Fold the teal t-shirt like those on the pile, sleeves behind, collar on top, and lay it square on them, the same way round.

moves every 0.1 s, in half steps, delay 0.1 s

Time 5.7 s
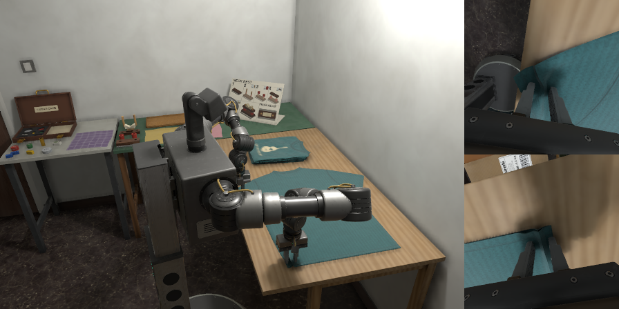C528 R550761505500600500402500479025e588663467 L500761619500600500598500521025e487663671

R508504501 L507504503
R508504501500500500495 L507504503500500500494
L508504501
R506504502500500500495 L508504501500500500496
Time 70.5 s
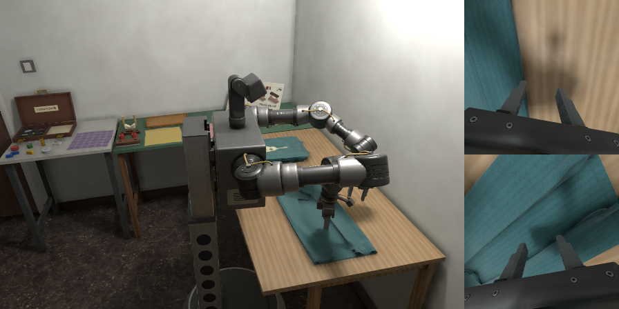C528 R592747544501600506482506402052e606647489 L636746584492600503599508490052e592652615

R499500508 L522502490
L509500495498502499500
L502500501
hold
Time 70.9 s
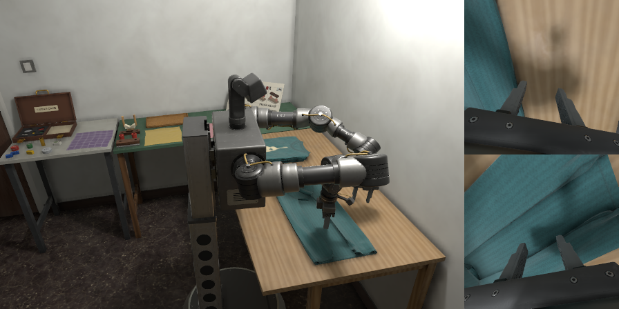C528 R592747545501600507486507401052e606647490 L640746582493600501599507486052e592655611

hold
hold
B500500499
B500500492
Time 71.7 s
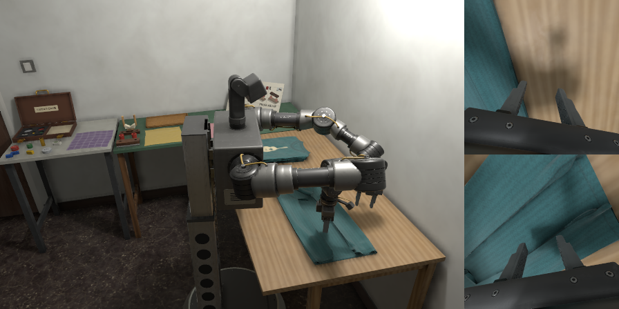C528 R589747535501600507476507403052e598647478 L641747566493600501597507476052e596655599

B500500433
B500500432
B500500432
R500500500 B500500438
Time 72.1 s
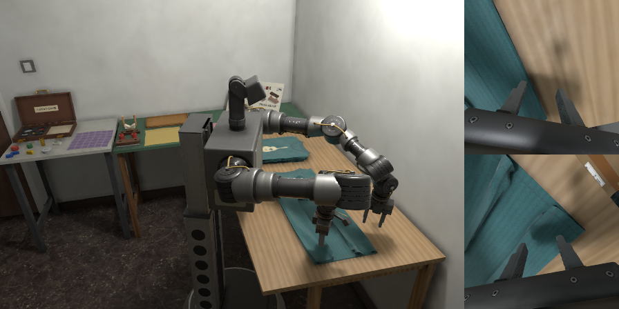C528 R582747517503600507459507409052e583647462 L639747539493600503591507459052e600655582

B500500448
B500500463
R500498504498500499500 B500500477
R502498505 L502500505
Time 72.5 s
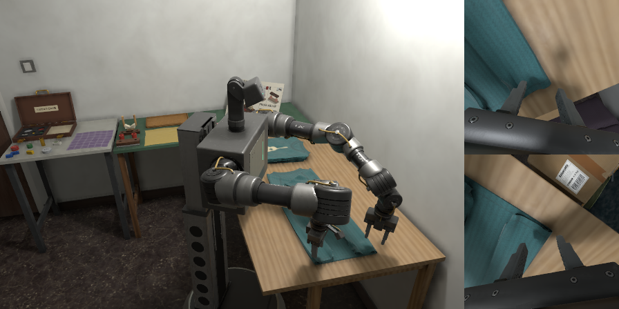C528 R574747503504600506446507416052e564647447 L634747516494600504584507446052e602655562

L502500505
hold
hold
hold
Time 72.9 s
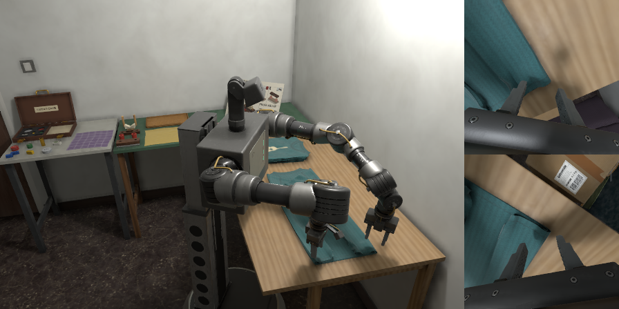C528 R574747504504600506446507416052e564647447 L634747517494600504584507446052e602655563

R500506500 L500506500
R500514500 L500514500
R499522502 L500522500
R500526500 L499526497e498528495
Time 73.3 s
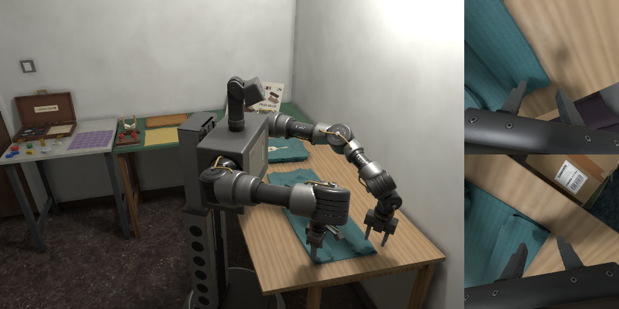C528 R574749504504600506446507416052e565649448 L634749517494600504584507446052e602657562

R500528500 L499528497e498530495
R498530499 L498530499e498528495
R500528500 L500526500499500497500e498522499
R500526500 L498526499e499520497
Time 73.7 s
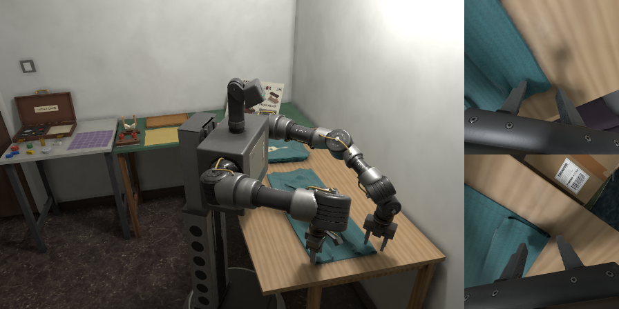C528 R574755504504600506446507416052e566654448 L634755516494600504584507446052e602663561

R499522502 L500524500
R500520500499500502500 L498522499
R500514500 L501514498
R500512500 L500512500
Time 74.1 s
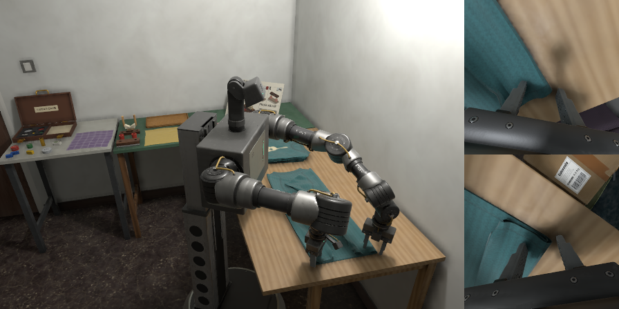C528 R574759504503600505446506416052e566658448 L634759516495600503584506446052e601666560

R500510500 L499510502
R500508500 L500508500
L500504500
hold
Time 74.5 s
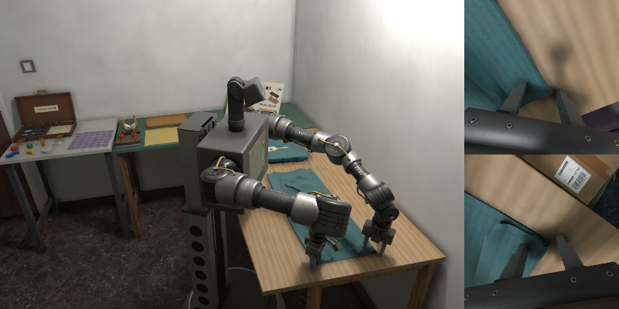C528 R574761504503600505446506416052e566659448 L634760516495600503584506446052e600667560

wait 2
R501502503500500500495 L497502501500500500494
R502502505500500500489 L495502502500500500488
R503502508 L494502504
R504502506498500499490 L496502505500500500490
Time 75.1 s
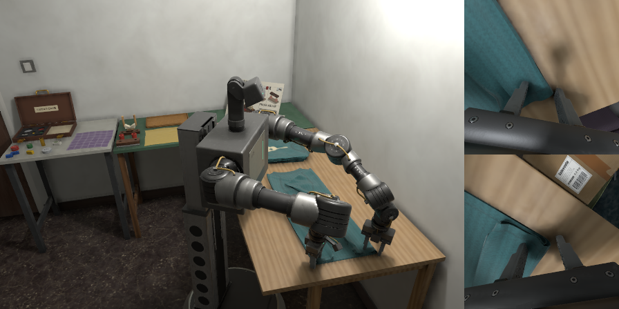C528 R575761504504600506446507416041e567659449 L633760517495600503584506446040e601667561

R504502506 L496502505
R504502506500500500490 L494502504498500499496
R506502507499500502490 L494504504
R504502506499500502496 L494504504500500500493
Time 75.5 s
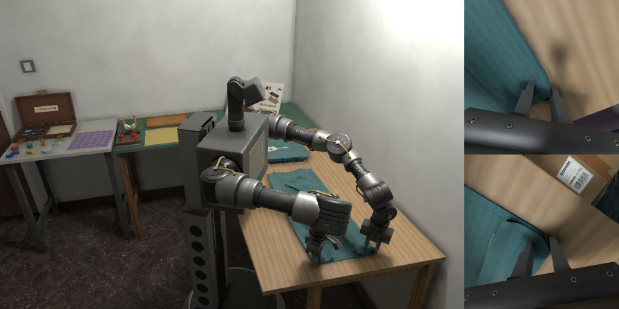C528 R576760506504600505446507416025e567659450 L632760517495600503584506446027e603665563

R504502506 L494502504
R504502506500500500493 L494502504500500500494
R504502506 L494502504
R504502506500500500493 L494504504500500500493
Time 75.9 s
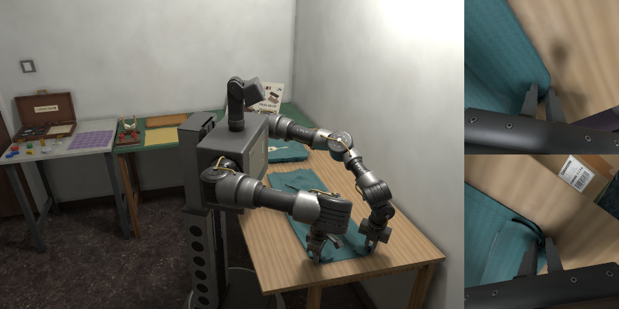C528 R576760507504600505446506416014e568659452 L631760518495600503584506446014e604665565

R505502509500500500493 L491502505500500500493
R505502509 L491502505
R504502506
hold
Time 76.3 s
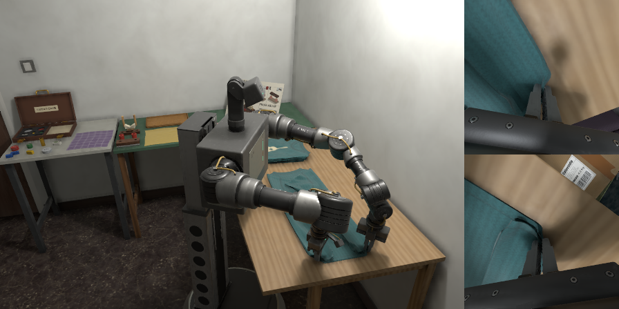C528 R577760508504600505446506416005e569659453 L629760519495600503584506446005e605664566

L499502502
hold
hold
R499490502 L497490501
R501478503 L497478503
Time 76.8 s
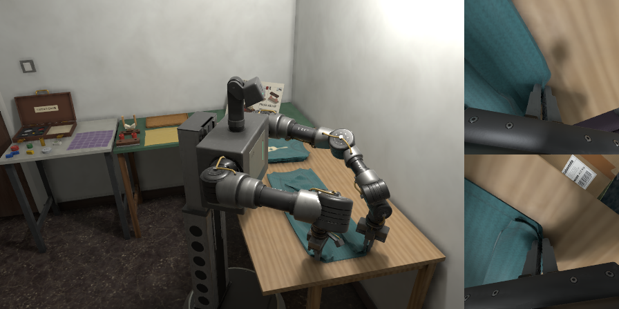C528 R577760508504600505446506416005e569659453 L629760519495600503584506446005e606663567

R501470503 L497470501
R500466500 L497468501498500499500
R498464499 L499466502496500498500
R500464500 L500464500494500500500
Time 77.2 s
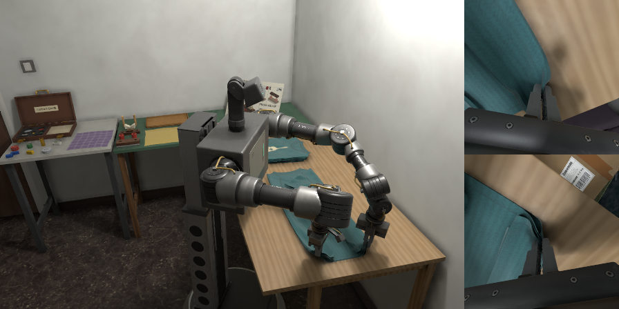C528 R577753509504600505446506416005e568653453 L628753520496600502584505446005e607658570

R503462499499500502500e497462503 L501462498494500500500
R501460498 L502458496494500498500
R500458496 L500458496494500498500
R499456493 L500454494492500499500
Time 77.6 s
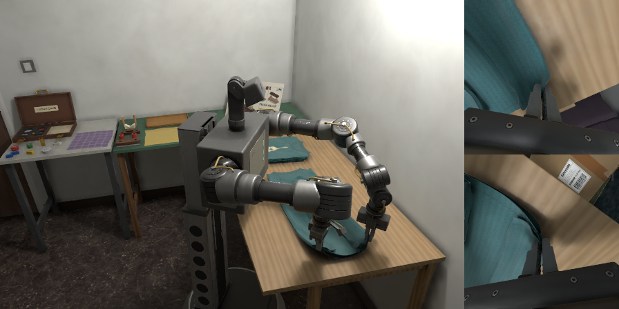C528 R578746508503600505446506416005e568648453 L629746519497600498584502446005e609654573

R500454489497500501500 L501454492490500498500
R502452490 L502452490488500497500
R502454490 L503454488489500495500
R504454486499500502500 L504452486488500497500
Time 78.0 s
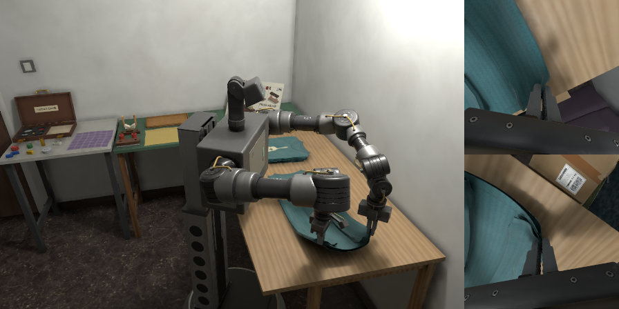C528 R578736506503600504446505416005e564638451 L629736517499600490584496446005e611646579

R503452482 L503452482488500497500
R504454480497500501500 L504454480488500497500
R505454478e476458490 L505454478486500496500
R505454478 L503456477484500496500
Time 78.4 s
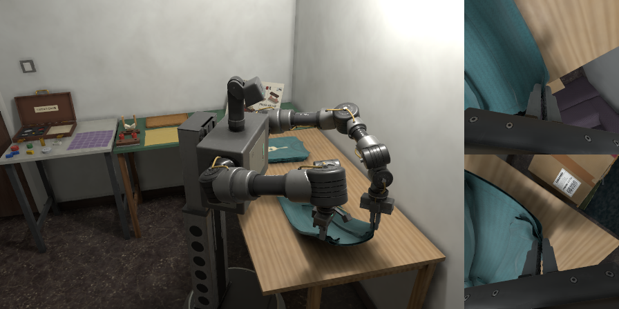C528 R579726502502600503446504416005e560631448 L630726513501598482584489447005e612642583

R504456476499500502500 L504456476484500496500
R505456474 L505456474484500496500
R505460472499500502500 L505458472484500496500
R506460470497500501500 L506460470484500496500
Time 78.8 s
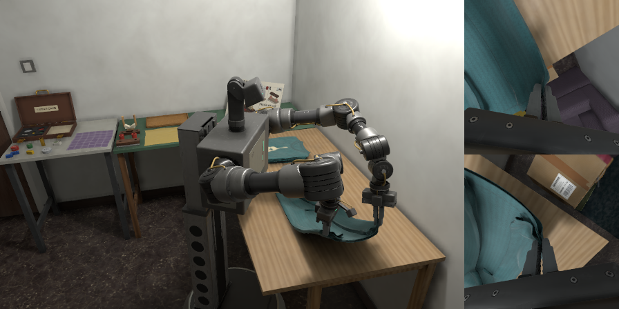C528 R580717497502600502446503416005e554624444 L631717508504596471583481448005e612639587

R506464470 L506462470484500496500
R506464470497500501500 L506464470484498496500
R506468470 L506468470486498496500
R506468470 L507470468486500496500
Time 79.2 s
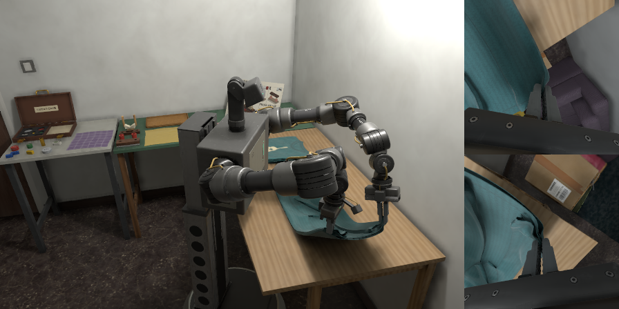C528 R581711492501600501446501416005e551621442 L632711503507592462583474451005e613637588

R506472470 L506472470486500496500
R506474470499500502500 L506472470486500496500
R505476472 L505476472486500496500
R504478476497500501500e483482495 L506478474488500497500
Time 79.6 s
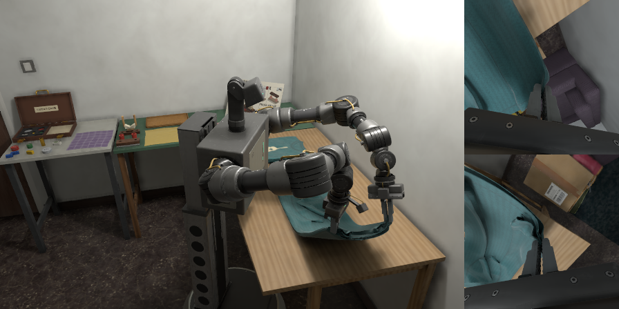C528 R583705485500600501446501416005e545617438 L634704496510588453582467454005e612637588

R506480476e483478499 L506480476490500498500
R504484480e483478499 L504482480491500496500
R501490487e489486500 L501490487
R500496496
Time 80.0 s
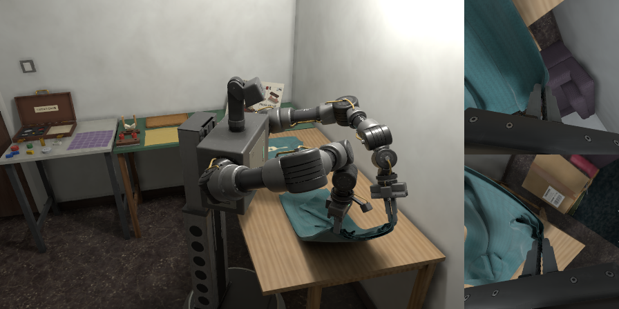C528 R583701481500600500446500416005e542614438 L634701492511585448582462456005e612637588

hold
hold
R500500500
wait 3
R500490500 L500490500
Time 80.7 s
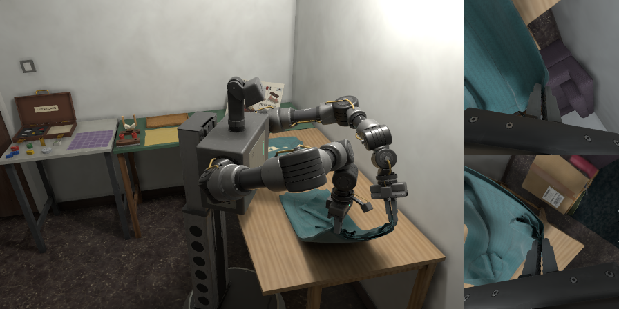C528 R583701481500600500446500416005e542614438 L634701492511585448582462456005e612637588

R500478500 L500478500
R500466500 L500466500
R499462502 L497462501
R499458502e479464513 L497458501e489468500
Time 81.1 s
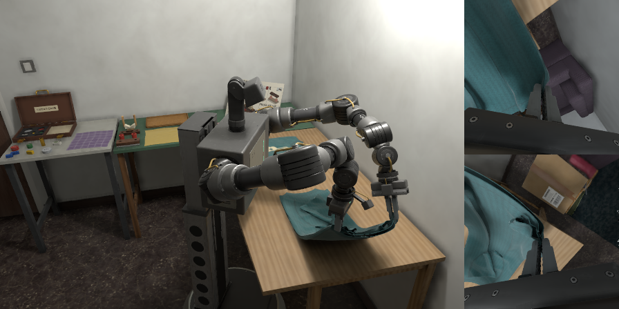C528 R584697481500600500446500416005e540610439 L635697492511585448582462456005e611634588

R500456500e475456518 L500456500
R498456499e478460517 L500456500
R497460501e482472512 L500460500
R500466500 L500466500
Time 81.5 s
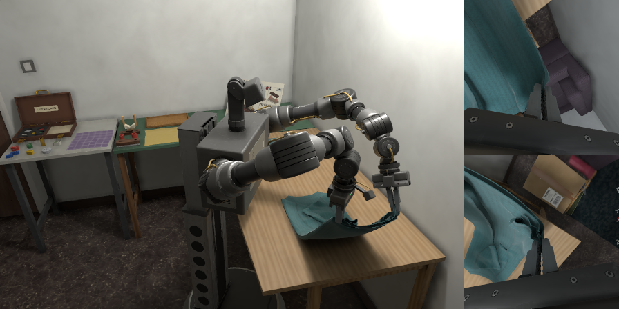C528 R583688481500600500446500416005e536603442 L634688492511585448582462456005e609627588

R500472500 L500472500
R500482500 L500482500
hold
hold
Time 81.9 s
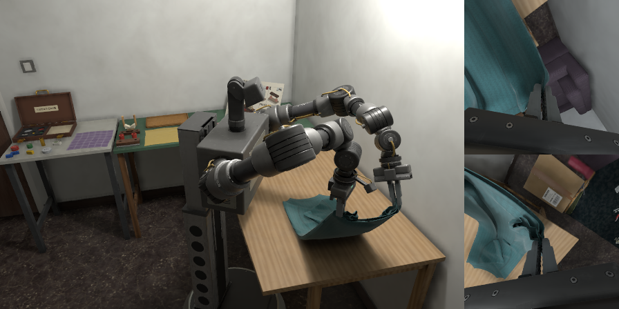C528 R583683481500600500446500416005e534601443 L634683492511585448582462456005e608625587

hold
hold
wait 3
R498500514500494500500 L500500515505504498500
R496502531500490500500 L498502532510508496500
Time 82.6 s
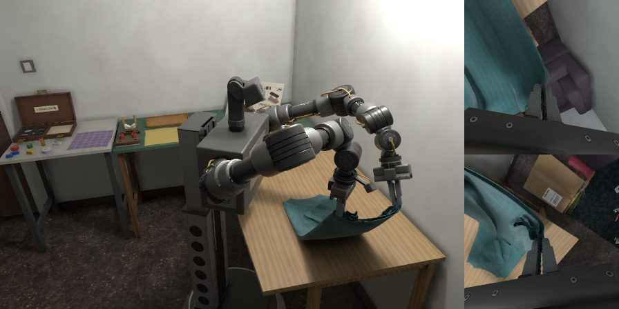C528 R583683481500600500446500416005e535601443 L634683492511585448581462456005e608625587

R493502543499486502500 L493502543515512495500
R491502546499484502500 L491502548517514496500
R491504548497480501500 L491502548518516494500
R490504550498478499500 L490504550518518494500
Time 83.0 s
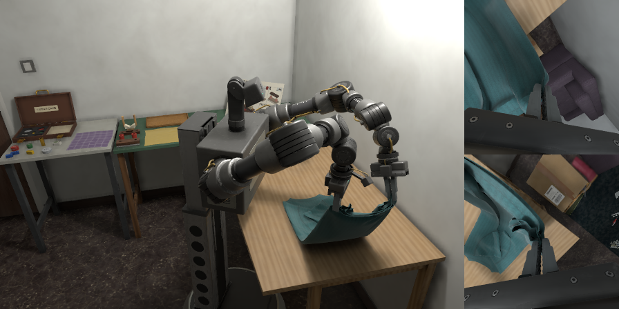C528 R582684489499600499455499411005e537600447 L633684500510589456576465445005e607622590

R488506554500478500500 L489506552518520494500
R487506555500478500500 L489506558519522495500
R489508558499476502500e520490541 L486508559519524495500
R489508558497474501500 L487510557519524495500
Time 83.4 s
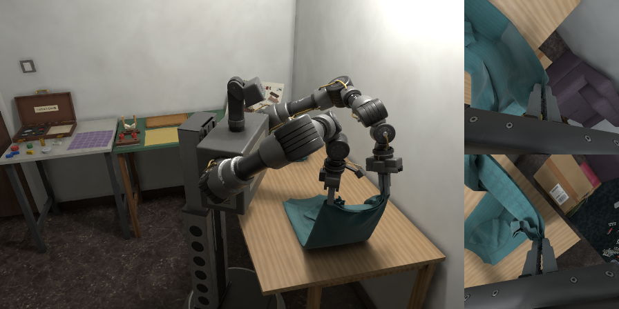C528 R580685500500600498470498405005e541599453 L631685511508594467566470431005e607618594

R488512560497472501500 L489512558519526495500
R488514560498472499500 L488514560519528497500
R487516557500472500500 L488516560517528496500e496482524
R486518559500470500500 L486520559514528497500e497484527
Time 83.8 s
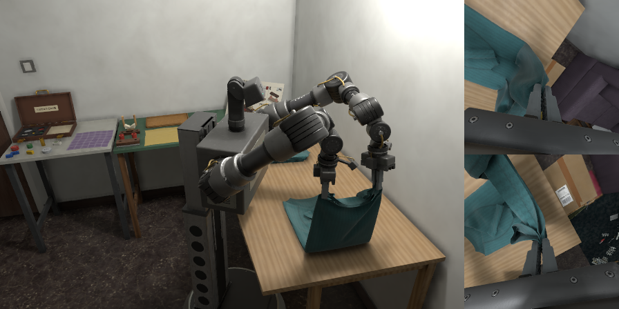C528 R577688512500600496489496401005e546598462 L628688523506597478550478416005e606615598

R486522559497472501500 L487522557514528497500
R488526560497472501500 L489524558512528498500
R489528558498472499500 L489528558511528500500
R489530556498472499500 L489530558509528499500
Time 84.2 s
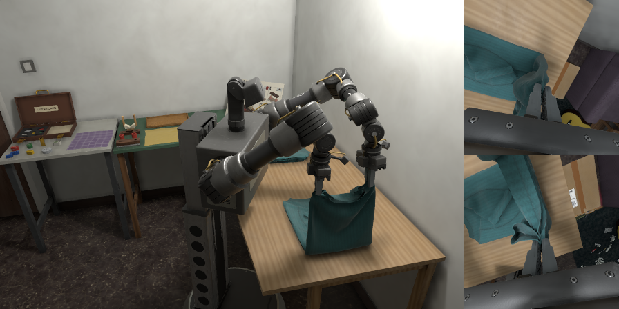C528 R574693526501600494512494401005e552599475 L625693536504599486530486406005e607613605

R487534555498472499500 L487534555509528499500
R488536554500472500500 L488534554506526500500
R488536554500474500500 L488536554504526500500
R489536552498476499500e520514561 L491538553504524502500
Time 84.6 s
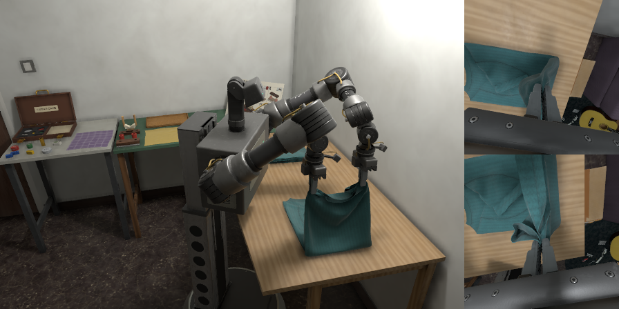C528 R572701537502600494531493405005e558603486 L623700548502600490511490401005e609615613

R490538550498478499500e517516562 L490538550502522501500
R491538548498478499500 L489538547502522501500
R490538544500480500500 L488536545502520501500
R490536539500482500500 L490536539500518500500
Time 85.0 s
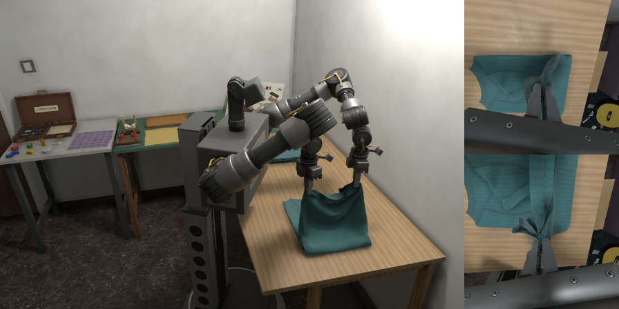C528 R570707546503600492543492410005e560605496 L621707556500600491498491400005e610618619

R492534536500484500500 L492534536500516500500
R493528532501488498500 L493528532500512500500
R496518520501492498500 L495516522500508500500
R497506507
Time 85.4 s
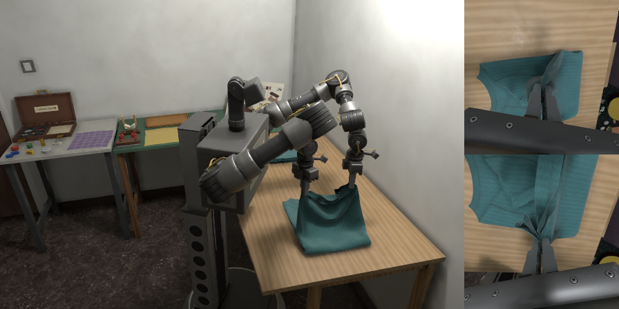C528 R569714553505600493553491415005e563610505 L619714564499600491487491401005e612622627

L500500500
hold
hold
L500500500
